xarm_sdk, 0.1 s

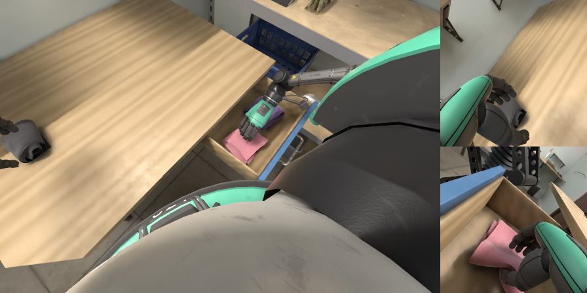R 284 -325 701, -7 19 -98, -35 92 20, 40, tips 14 19 125, 21 74 125, 4 75 125, -13 75 121, -27 77 109. L 424 265 954, 14 -2 -99, -98 16 -15, 62, tips 15 -9 125, 21 -86 126, 4 -86 126, -13 -86 122, -28 -88 109. Base. Head -30 62. Camera 97 -32 1294, 31 -23 -92, -50 -87 5
right.set_servo_cartesian([283.7, -325.5, 700.9, 168.4, 0.2, -159.2])
right.set_gripper_position(356)
right.move_thumb(14.5, 19.2, 124.7)
right.move_index(20.7, 74.0, 125.4)
right.move_middle(4.3, 74.8, 125.1)
right.move_ring(-12.6, 74.6, 121.4)
right.move_little(-27.0, 77.1, 108.9)
left.set_servo_cartesian([424.4, 264.9, 954.0, -171.6, -0.1, -99.3])
left.set_gripper_position(549)
left.move_thumb(15.1, -8.7, 124.7)
left.move_index(21.2, -85.6, 125.6)
left.move_middle(3.7, -85.7, 125.5)
left.move_ring(-12.8, -86.1, 121.7)
left.move_little(-27.6, -88.1, 109.0)
base.move(0.0, 0.0, 0.0)
head.move(-30.0, 62.0)

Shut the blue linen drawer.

right.set_servo_cartesian([283.5, -325.6, 701.2, 168.5, 0.2, -159.2])
right.set_gripper_position(401)
right.move_thumb(15.4, 16.5, 124.7)
right.move_index(20.7, 76.8, 125.4)
right.move_middle(4.3, 77.3, 125.1)
right.move_ring(-12.6, 77.9, 121.4)
right.move_little(-28.0, 79.4, 108.9)
left.set_servo_cartesian([424.4, 264.8, 954.1, -171.6, -0.1, -99.3])
left.set_gripper_position(552)
left.move_thumb(15.2, -9.2, 124.7)
left.move_index(21.1, -85.9, 125.6)
left.move_middle(3.7, -85.9, 125.5)
left.move_ring(-12.7, -86.3, 121.7)
left.move_little(-27.5, -87.9, 109.1)
base.move(0.0, -0.1, 0.0)
head.move(-29.9, 61.8)
